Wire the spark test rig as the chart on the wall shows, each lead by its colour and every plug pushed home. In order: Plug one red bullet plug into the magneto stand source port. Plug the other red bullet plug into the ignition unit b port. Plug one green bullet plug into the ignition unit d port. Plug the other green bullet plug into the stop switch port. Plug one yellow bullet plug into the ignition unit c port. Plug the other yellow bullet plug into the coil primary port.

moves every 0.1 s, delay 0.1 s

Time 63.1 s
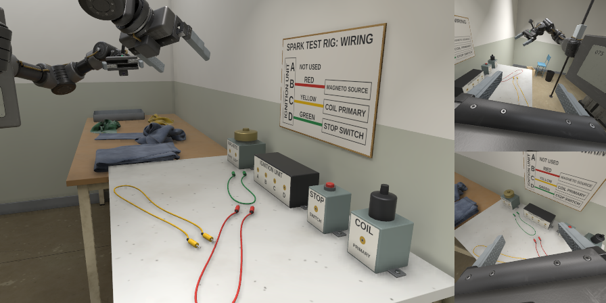C514 R476496437550552569586479454110e411475337 L410497550533509406405505468110e325511613

hold
R500498500 L500498500
R500492500e500492500 L500492500e500492500
R500484500e500483500 L500484500e500484500
R499477500e500478500 L499477500e500477500
R499472500e501476501 L499472500e500475500
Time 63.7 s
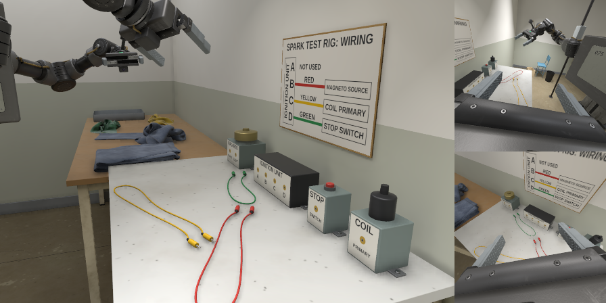C514 R476491437550552569586479454110e411472337 L411493550533509406405505468110e325508613

R499473500e501477501 L499473500e501476500
R500476500e501478500 L500476500e500477500
R500477501e500478500 L500478500e500477500
R500477500e500477500 L500477500e500477500
R500477500e500477500 L500477500e500477500
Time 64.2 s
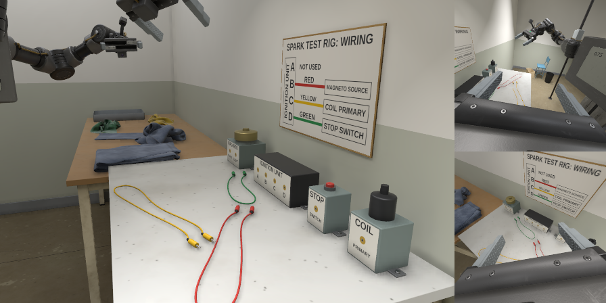C514 R476478437550552569586479454110e411460337 L410480550533509406405505468110e325496613

R500477500e500477500 L500477500e500477500
R500480500e499478500 L500480500e500479500
R500486500e498480499 L500485500e499482500
R500493500e498487499 Le499490499
L499498500
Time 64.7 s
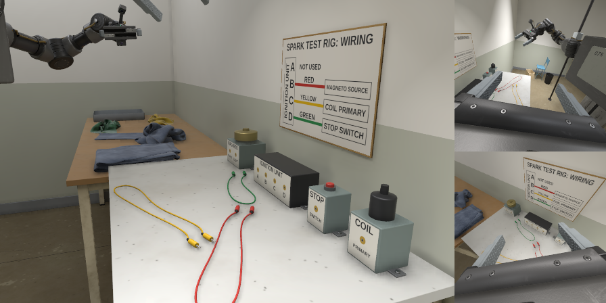C514 R476468437550552569586479454110e411448337 L410470550533509406405505468110e325484613

hold
hold
hold
hold
B509500505
B523500513
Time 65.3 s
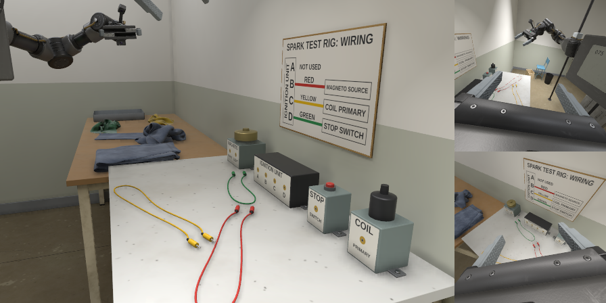C514 R476468437550552569586479454110e411448337 L410470550533509406405505468110e325484613

L503501503 B538501522
L507504508 B544501526
R506502509 B541501524
B531501517
R494497495
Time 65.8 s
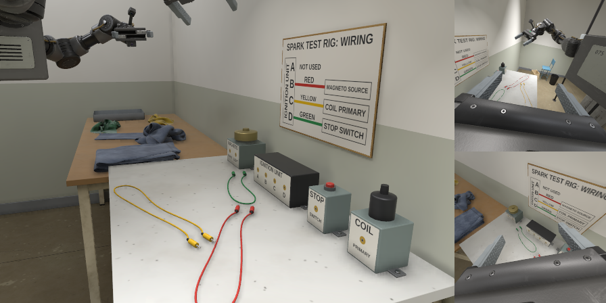C514 R492469460544553572589480460110e433448355 L419471569539509408408504461110e327484624

hold
hold
L494496492
hold
hold
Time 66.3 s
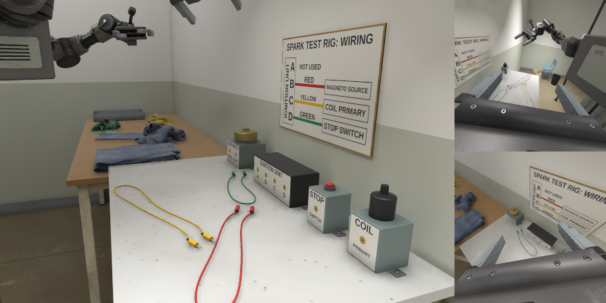C514 R492467461544552573590479461110e437448358 L417469569540510409408506460110e328484626

hold
hold
hold
hold
R500501500500500500460
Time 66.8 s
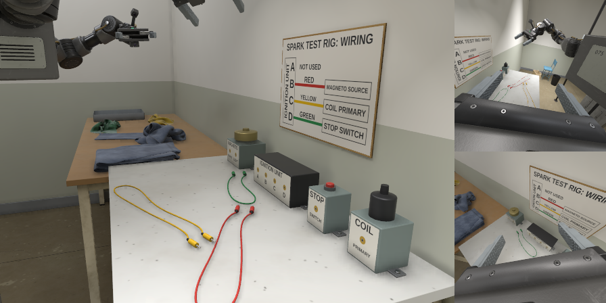C514 R494468464544552573590479461110e437448359 L419470571540509409409505460110e328484626

R504510504500500501460
R505520504499500503460
R506533502499501504500
R506543501499501505500
R507551500499501505500
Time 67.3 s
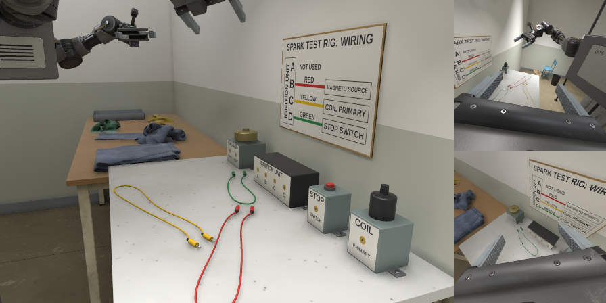C514 R495476465542554573590482461110e438448359 L419470571540509409409505460110e328484626

R508554501499501506460
R509554501499502506460
R508555501498502505460
R507555499498502505466
R505554497498502505500
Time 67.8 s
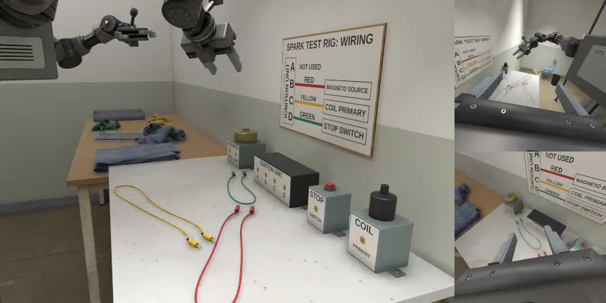C514 R499503465538560571591490459050e443451361 L419470571540509409409505460110e328484626

R504555496497503505500
R504555495497503504500
R504555495497503504500
R503555494497502504500
R501554493497502504500
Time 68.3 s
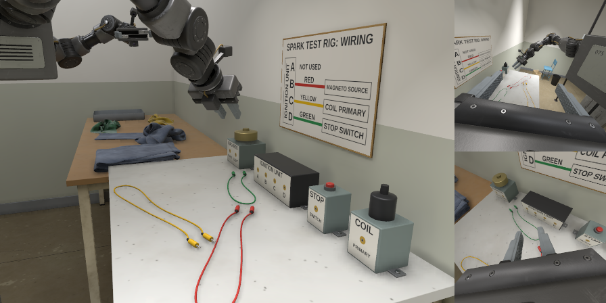C514 R502531463536566566590495456031e452455367 L419470571540509409409505460110e328484626

R500555491496502504500
R500555490496503504500
R499554490496502504500
R499552490496502503500
R498548490496502503500
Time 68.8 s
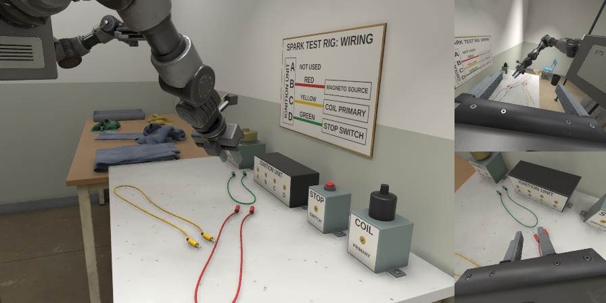C514 R502559459533572561588499453031e462463376 L419470571540509409409505460110e328484626

R498536492497502502500
R498523495498501502500
R499513497
R499507498499500500500
R500503499
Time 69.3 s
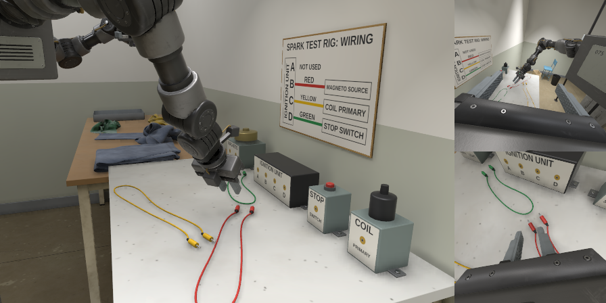C514 R502576456531576557587501451031e467471382 L419470571540509409409505460110e328484626

hold
R500500500
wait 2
R503506504
R506513510e510509514
R510522516499501501500
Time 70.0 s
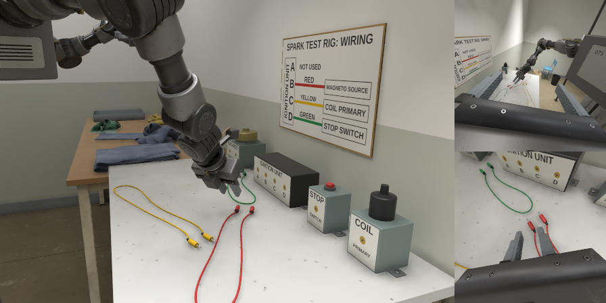C514 R502577456532576556587500451031e467472382 L419470571540509409409505460110e328484626

R512527518
R508527513
R504521507
R501513502
R500508501
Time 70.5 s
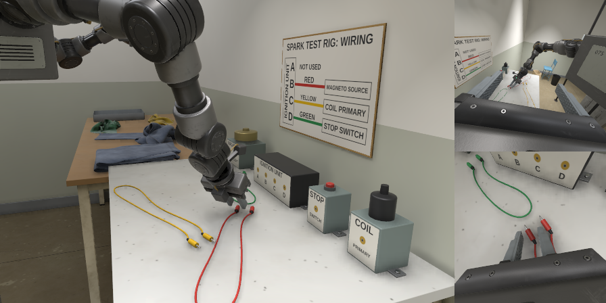C514 R506590463531577555587500450031e473482394 L419470571540509409409505460110e328484626

R500504500
R500504500
hold
hold
R500502500500500500469
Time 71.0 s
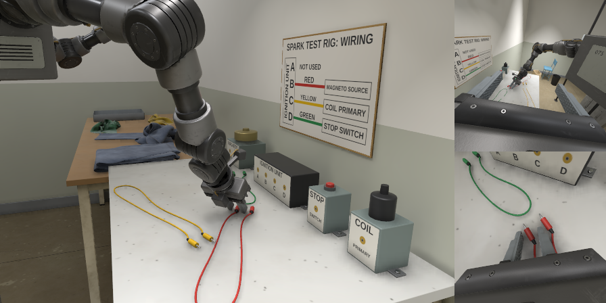C514 R506591463532577555587500450031e474483394 L419470571540509409409505460110e328484626

hold
hold
hold
hold
hold
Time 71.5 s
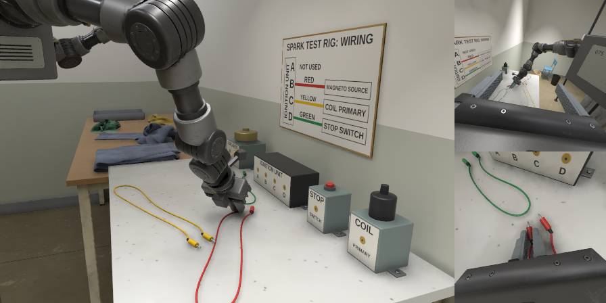C514 R507591462532577556587500450011e474483394 L419470571540509409409505460110e328484626

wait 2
R498492504
R496481509500501501500
R496468517500503500500
R493463526500504500500
R491470538500506500500
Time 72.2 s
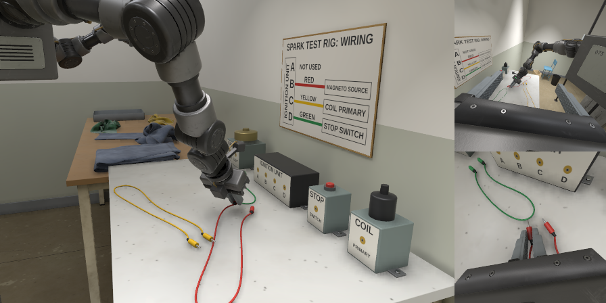C514 R506585466533577555586500448011e473479392 L419470571540509409409505460110e328484626

R489481548500508500500
R488490554500509500500
R488493556500510500500e518514541
R488494555500510500500e518514548
R487494555500510500500
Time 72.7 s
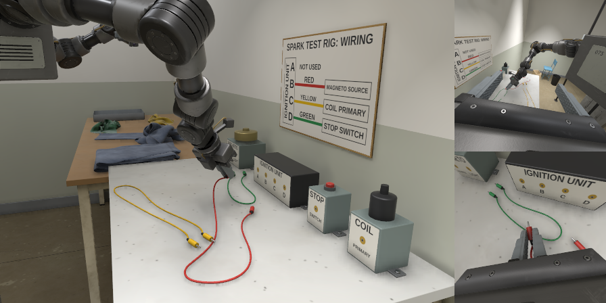C514 R500575489540577550578500437011e479482403 L419470571540509409409505460110e328484626

R486495555500510500500
R486495555500510500500
R487496554499510500500
R486498555499510500500
R486499555499510500500
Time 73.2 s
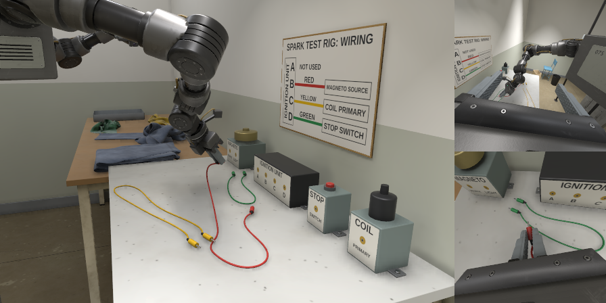C514 R493573517548577542566501425011e485489431 L419470571540509409409505460110e328484626

R486499554500511500500
R485499553500511500500
R484501553500510499500
R484502554499510499500e472515569
R484502553499510500500e468510567
